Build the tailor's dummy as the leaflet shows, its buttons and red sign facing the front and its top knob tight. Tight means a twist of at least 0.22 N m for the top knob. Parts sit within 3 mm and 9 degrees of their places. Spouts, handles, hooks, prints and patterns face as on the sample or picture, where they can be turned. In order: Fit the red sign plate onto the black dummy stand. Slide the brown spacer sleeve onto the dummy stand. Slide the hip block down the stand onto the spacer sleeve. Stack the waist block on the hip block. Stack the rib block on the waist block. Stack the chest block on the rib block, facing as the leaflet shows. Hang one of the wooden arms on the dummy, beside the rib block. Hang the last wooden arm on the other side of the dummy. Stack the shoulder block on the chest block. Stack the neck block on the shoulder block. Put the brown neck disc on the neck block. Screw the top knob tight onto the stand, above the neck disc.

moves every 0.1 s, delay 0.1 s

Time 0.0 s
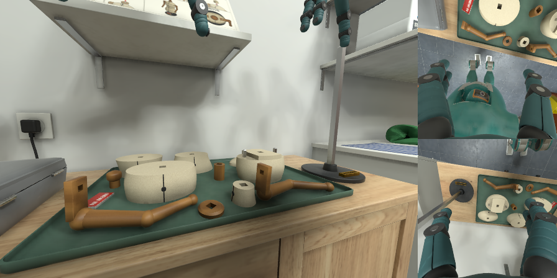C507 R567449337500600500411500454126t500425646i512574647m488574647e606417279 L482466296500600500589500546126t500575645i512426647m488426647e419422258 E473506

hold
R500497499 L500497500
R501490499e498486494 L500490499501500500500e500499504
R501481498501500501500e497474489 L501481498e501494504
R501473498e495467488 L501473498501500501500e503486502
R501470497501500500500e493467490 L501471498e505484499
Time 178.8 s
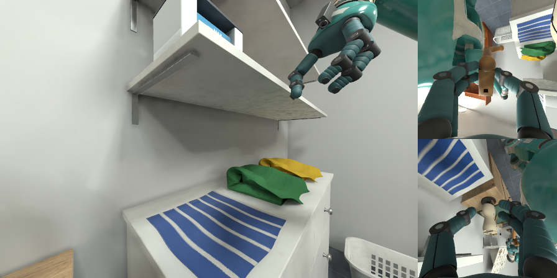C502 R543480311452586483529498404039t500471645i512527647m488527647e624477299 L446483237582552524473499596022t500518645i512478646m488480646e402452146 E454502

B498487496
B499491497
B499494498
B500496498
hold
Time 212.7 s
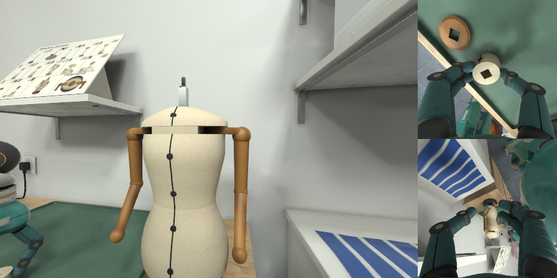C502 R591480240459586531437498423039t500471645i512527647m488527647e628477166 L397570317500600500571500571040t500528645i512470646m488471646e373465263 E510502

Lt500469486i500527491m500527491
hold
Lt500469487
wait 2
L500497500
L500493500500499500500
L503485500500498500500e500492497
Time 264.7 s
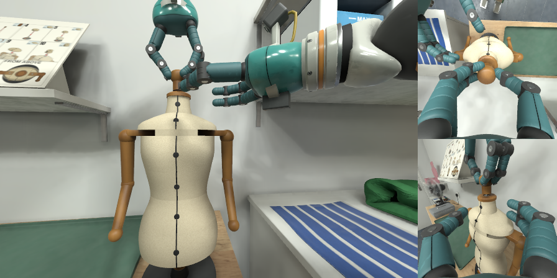C502 R499481316421502561561499579070t500456645i512542647m488543647e613496254 L484469325503600499401503490020t500520644i512487645m488479645e426427280 E510502

hold
L500500500
hold
hold
hold
hold
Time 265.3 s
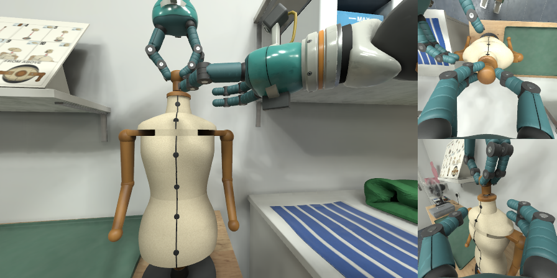C502 R499481316421502561561499579070t500456645i512542647m488543647e613496254 L484469325503600499401503490020t500520644i512488645m488479645e425427280 E510502

hold
R498496500501500500500 L499493497502511500500
R496494500 L499492497503524499500
R492497503 L498492498502539499500
R488502506 L497494500502551500500i500512495m500529486
R487504509 L498495501502556500500
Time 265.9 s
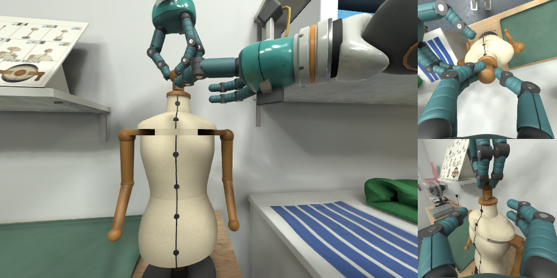C502 R496480317421501561561498579070t500456645i512542647m488543647e611496255 L484468325503600500405503532018t500519644i512490645m488479645e424428281 E510502

R486503511499500500500 L499495501502557499500
R484502512 L500495501502557499500
R484501511 L500495501503557500500
R487501510 L502495501503557500500
R489501508 L503495501502558500500e504504503
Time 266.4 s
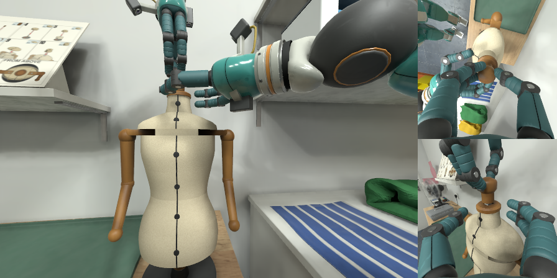C502 R488481323421502561561499580070t500456645i512542647m488543647e603498261 L483468326503600500480500598018t500519644i512490645m488479645e423433284 E510502

R493501505 L503496501502558500500e505498500
R497500502 L503496501502557500500e505497499
R499499500 L504496500502557499500e504500501
L505496500502557499500e504498500
L504496499502558500500e504499500
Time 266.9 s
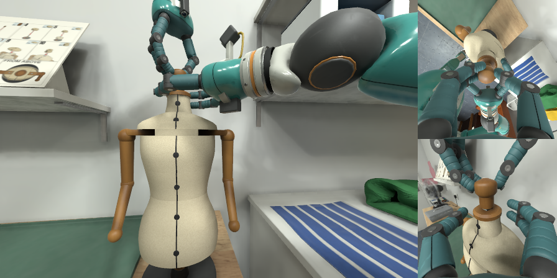C502 R485481326421502561561499579070t500456645i512542647m488543647e599498264 L484468327503600500575498566018t500519644i512489645m488479645e425435285 E510502

R501500499 L504496498502558500500e504498499
L504496498502557499500e503498499
L503496497502557499500e502500500
L502497497502557500500t500473487i500513494m500531485e502498499
L502498497502557500500t500472487i500509497
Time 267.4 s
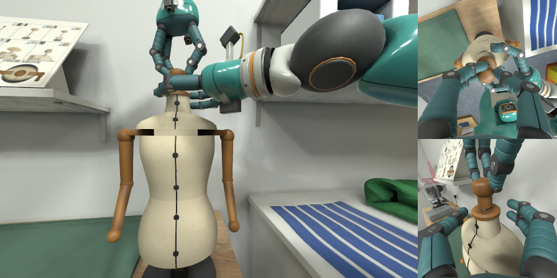C502 R485481326421502561561499579070t500456645i512542647m488543647e599498264 L486468327503600500590497457015t500518644i512493644m488479645e426434285 E510502

L501498496502557500500e500501500
L500498495502558500500t500473487i500507497m500532484e499497498
L499498495502558500500e498498498
L499498495502557500500e499498499
L498498496502557501500e498498498
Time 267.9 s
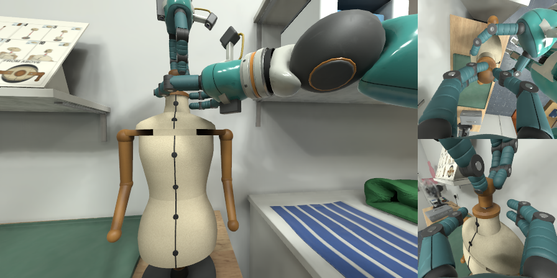C502 R485481326421502561561499579070t500456645i512542647m488543647e599498264 L486468326504600500518500402014t500517644i512494644m488477646e426434285 E510502

L498498496502555501500m500534483e498501500
L497498496502546500500e498503502
L497498498501534500500t500474487i500508497m500536482
L497498499501518501500
L498498499500506501500
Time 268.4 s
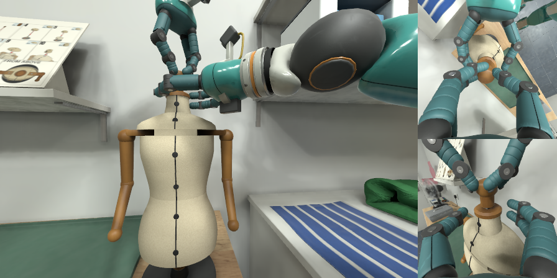C502 R485481326421502561561499579070t500456645i512542647m488543647e599498264 L486468325504600500440502420014t500517644i512495644m488477646e425436286 E510502

hold
L499498500i500506498
L499499500t500480491i500504499m500528488
L499500500t500493497i500501499m500510497
L499502501t500501500i500499500m500499500
L498504502t500502500i500498500m500498500
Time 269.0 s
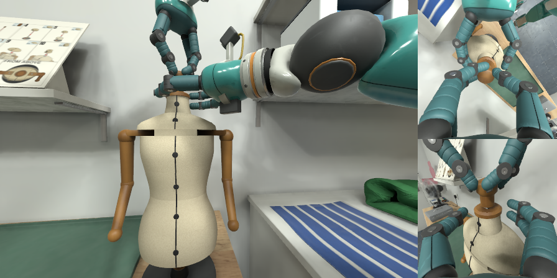C502 R485481326421502561561499579070t500456645i512542647m488543647e599498264 L486468325503600500438502421014t500517644i512495644m488476646e425436286 E510502

L498505504t500503500i500497500m500498500
L497505505t500504500i500495500m500497500
L497504506t500509501i500480502m500493500
Lt500509501i500475503m500495500
Lt500505501i500474503m500499500
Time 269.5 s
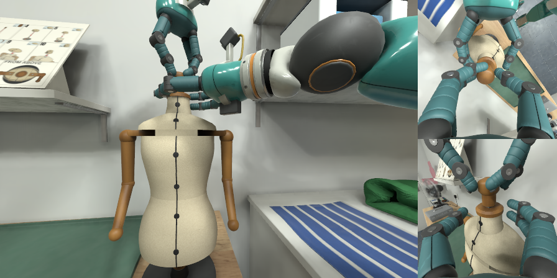C502 R485481326421502561561499579070t500456645i512542647m488543647e599498264 L486468326503600500438502421030t500524645i512485645m488470647e425437287 E510502

Li500488501m500504500
Li500499500
Rt500504500i500496500m500496500 Li500505500
R500501501t500505500i500495500m500495500
R499503502t500505500 Lm500501500
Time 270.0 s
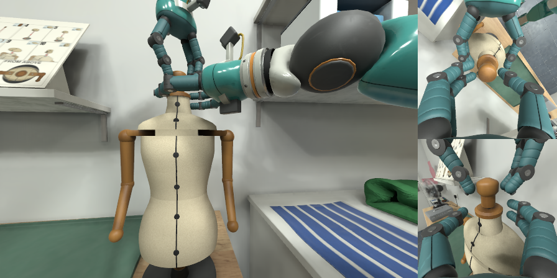C502 R485481326421502561561499579069t500456645i512542647m488543647e599498264 L485469326503600500439502421039t500527646i512470646m488473647e425437287 E510502

R499504501499500501500t500501500i500499500m500500499
R500504501t500507499i500494499m500494499
Rt500502500i500498500m500497500
Rt500507500i500495500m500494500
Rt500499500i500501500m500500501
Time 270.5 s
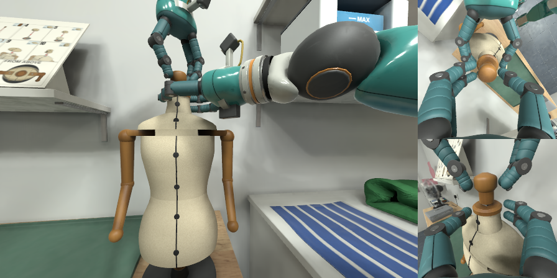C502 R485483326421502561561500579055t500464645i512536646m488536646e599500264 L485469326503600500439502421037t500527646i512473647m488473647e425437287 E510502

Rt500499500i500501500m500501500
Rt500504500i500496500m500496500
Rt500505500m500495500
Ri500495500m500495500
Rt500505500i500495500m500495500
Rt500499500i500495500m500499500
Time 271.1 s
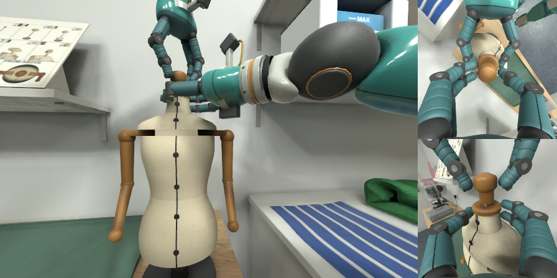C502 R485483326421502561561500579046t500468645i512531647m488531647e599500264 L485469326503600500439502421037t500527646i512473647m488473647e425437287 E510502

Rt500501500i500499500
Rt500513497i500491498m500490498
Rt500526492i500482495m500480495
Rt500533486i500475491m500473491
Rt500531487
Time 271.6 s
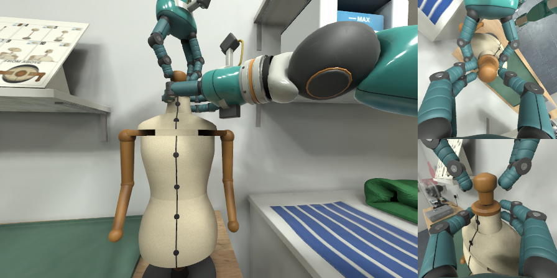C502 R485483326421502561561500579041t500472645i512529646m488530647e599500264 L485469326503600500439502421037t500527646i512473647m488473647e425437287 E510502

Rt500532486i500474491m500471490
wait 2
L499500501500498500500
L499500501500496500500
L499500501500491500500
L500500500500485500500
L500500500500476499500
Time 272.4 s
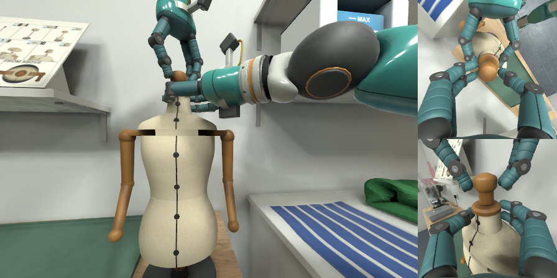C502 R485483326421502561561500579040t500472645i512528646m488530646e599500264 L485469327503600500445502417037t500527646i512473647m488473647e425437287 E510502

L500500499499466499500
L500500499498455500500e500492495
L500500500498448500500
L500499500499444500500
L500500499499443499500
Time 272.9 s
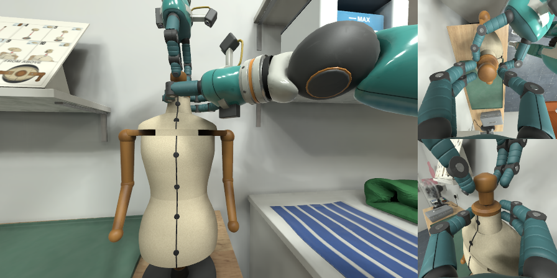C502 R485483326421502561561500579040t500472645i512528646m488530646e599500264 L485469327503600501510500400037t500527646i512473647m488473647e425434285 E510502

L500499499499443499500e500490493
L500500499498443500500
L501499499498444500500
L501500500499444499500
L500499500499443499500e502489492
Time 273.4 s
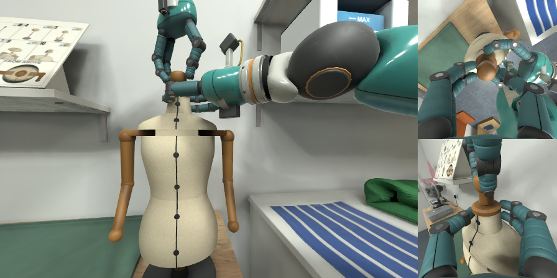C502 R485483326421502561561500579040t500472645i512528646m488530646e599500264 L485469326503600501591498459037t500527646i512473647m488473647e425429282 E510502

L500500499499443500500
L501499499499443500500
L501500499499444500500
L500500500499444499500
L501500500499443499500e505490492
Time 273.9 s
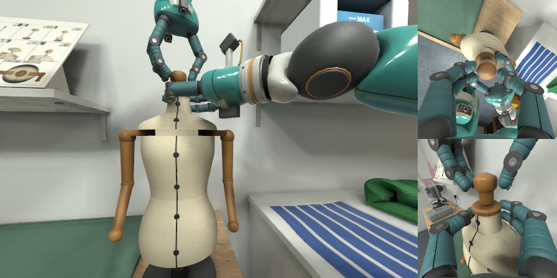C502 R485483326421502561561500579040t500472645i512528646m488530646e599500264 L485469326502600502581497558037t500527646i512473647m488473647e427424278 E510502

L501500499499443500500
L501499499499443500500
L500499499499443500500e508490491
L500499500499444499500
L501500500499444499500
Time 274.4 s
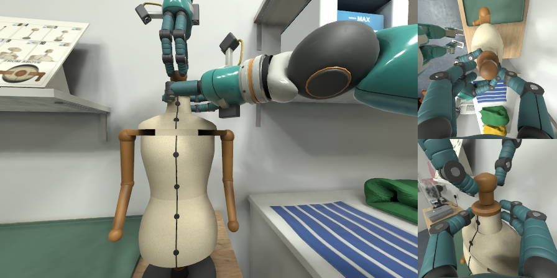C502 R485483326421502561561500579040t500472645i512528646m488530646e599500264 L485469326500600502489498599037t500528646i512473647m488473647e430419274 E510502

L501501500499443500500
L501499499499443500500e510490490
Re501496500 L501499499500444500500e508493493
L500500499500444500500t500499499
L500499500500445500500e501500499
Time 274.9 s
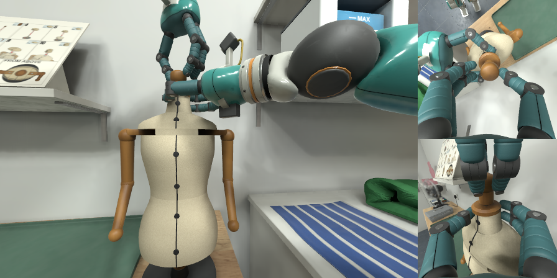C502 R485483326421502561561500579040t500472645i512528646m488530646e599499264 L485468326500600501409499541038t500529646i512473647m488473647e435415271 E510502

L501500500499455500500
L500500500499468499500t500499500
L500500500500483500500
L500500500
hold
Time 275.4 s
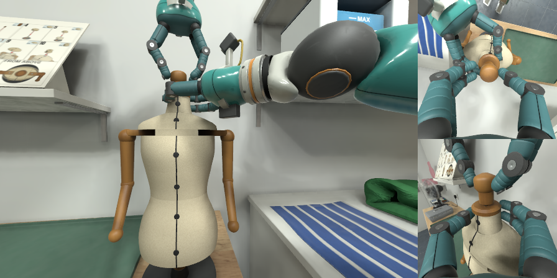C502 R485483326421502561561500579040t500472645i512528646m488530646e599499264 L485468326500600500404500472037t500528645i512473647m488473647e436414270 E510502

hold
L499501501t500495500i500505500m500505500
L497501501500501500500
L497501501t500501500i500505500m500505500
L499501501500502500500t500502500i500505500m500505500
L500500500500503500500i500505500m500505500
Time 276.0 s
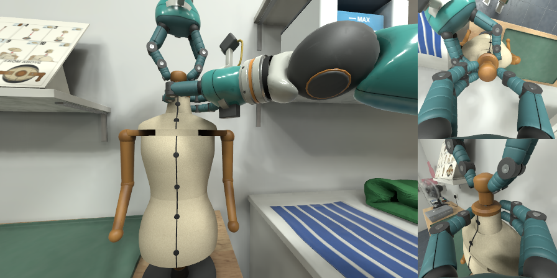C502 R485483326421502561561500579040t500472645i512528646m488530646e599499264 L485469327499600500404500472030t500525646i512477646m488478647e436414270 E510502

L500500500500503500500i500505500m500505500
L500500499500505500500i500505500m500500499
L500500499500508500500t500493498i500504498m500505498
L500500499500515500500t500481494i500513495m500514495
L500500500500525500500t500471487i500521490m500523490
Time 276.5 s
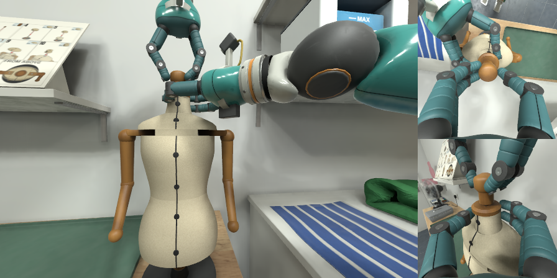C502 R485483326421502561561500579040t500472645i512528646m488530646e599499264 L485469327500600500402500481028t500526645i512482647m488480646e435415270 E510502

L500500500500540500500t500470486i500523490m500525489
L500500500500552501500t500470486i500523490m500526489
L500499500500557501500
L500499500500559501500m500525489
L500500500500559500500t500470486
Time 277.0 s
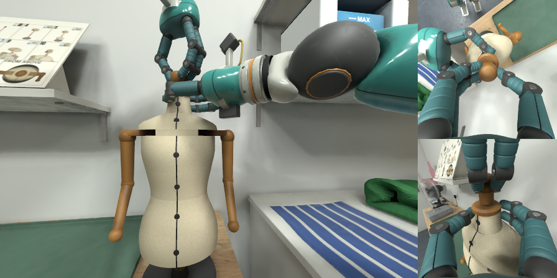C502 R485483326421502561561500579040t500472645i512528646m488530646e599499264 L485469327499600501416499554022t500523644i512484646m488482646e432419274 E510502

L500500500500559500500e495507506
L501500500500559501500
L501500500501559501500
L501500500501559501500
L501500500500559501500
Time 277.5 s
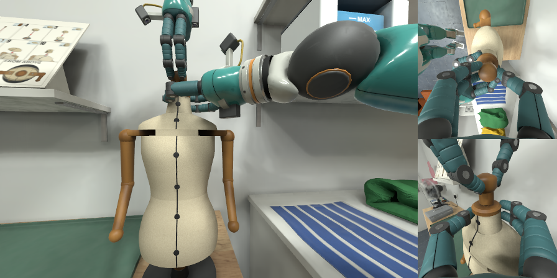C502 R485483326421502561561500579040t500472645i512528646m488530646e599499264 L484469327499600502509499600022t500523644i512484646m488483646e429423278 E510502

L501500500500560501500e497508506
L502500500500560500500
L501500499500559500500
L501500499500559501500
L501500499501559501500e498507504
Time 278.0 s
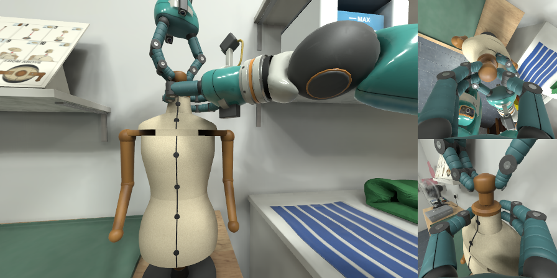C502 R485483326421502561561500579040t500472645i512528646m488530646e599499264 L484469327500600502593499538022t500523644i512484646m488482646e426429282 E510502

L501500499500559500500
L501500499500559500500
L501500499500560501500
L501500499500560501500e499507504
L500500499500559501500
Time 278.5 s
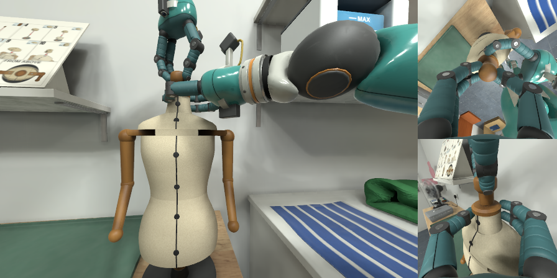C502 R485483326421502561561500579040t500472645i512528646m488530646e599499264 L485469327501600502576501436022t500523644i512484646m488482646e425433285 E510502

L500500499500559500500
L500500499500559500500e500500500
L500500499500559501500
L500500499501557501500
L500500500500548501500
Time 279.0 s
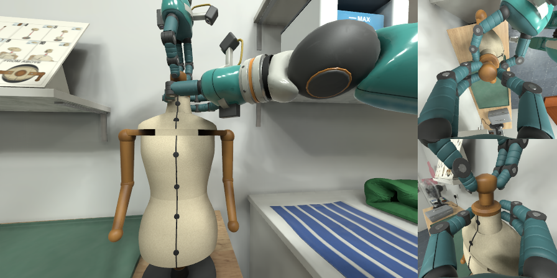C502 R485483326421502561561500579040t500472645i512528646m488530646e599499264 L485469327501600501478501402022t500522644i512484646m488482646e426435286 E510502

L500500500500535500500e501502501
L500500500500519500500
hold
hold
L499500500500498500500t500477490i500517493m500520492
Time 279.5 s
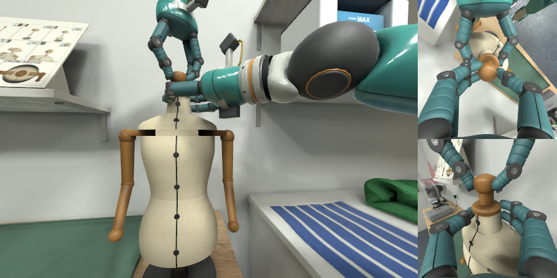C502 R485483326421502561561500579040t500472645i512528646m488530646e599499264 L485469327501600501431501427022t500523644i512484646m488482646e426437287 E510502

L499500500500495500500t500492498i500506498m500507498
L500500500500491500500t500501500i500499500m500499500
L500500500500485500500t500502500i500498500m500498500
L499501500500475499500t500503500i500497500m500497500
L499500500499465499500t500503500i500497500m500497500
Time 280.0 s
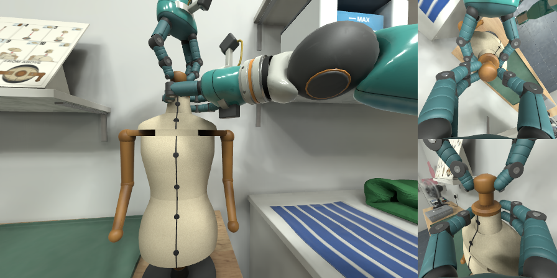C502 R485483326421502561561500579040t500472645i512528646m488530646e599499264 L485469327501600501442501419027t500525645i512482646m488480647e426436287 E510502

L499500499499456499500
L500499499499449499500t500500499i500498500
L500499499499445499500t500498500i500499500e499491494
L500499500499445499500
L500500500499445500500i500497500m500497500
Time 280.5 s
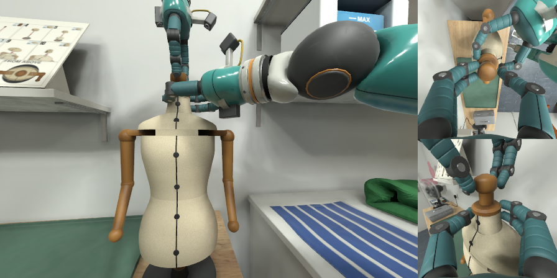C502 R485483326421502561561500579040t500472645i512528646m488530646e599499264 L485469327502600501520500402032t500527644i512478646m488477647e425434285 E510502

L500500500500444500500t500501500i500496500
L500500499500444499500m500497500e500490493
L500500499499445499500t500502501
L500500499499445499500
L501500500500445499500e502490493
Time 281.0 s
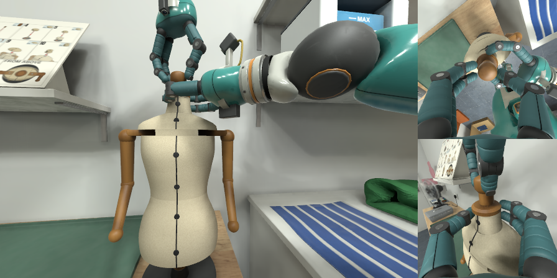C502 R485483326421502561561500579040t500472645i512528646m488530646e599499264 L484469327502600502597498476036t500527645i512474646m488474647e425429281 E510502

L500499500500444499500
L500499500499444499500
L500500499499445499500
L501500500499445500500e506490492
L501500500499444500500
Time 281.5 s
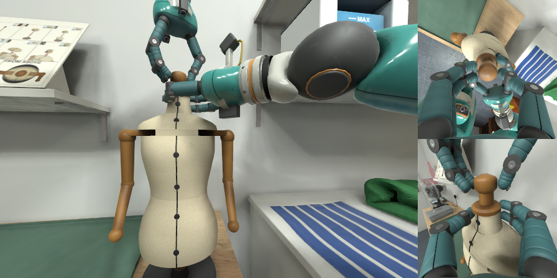C502 R485483326421502561561500579040t500472645i512528646m488530646e599499264 L484469327501600503578497563036t500528646i512474646m488474647e426425279 E510502

L500500500499444499500
L500500499500445499500
L500500499500445500500e508490491
L501500500499445500500
L501500500499445499500
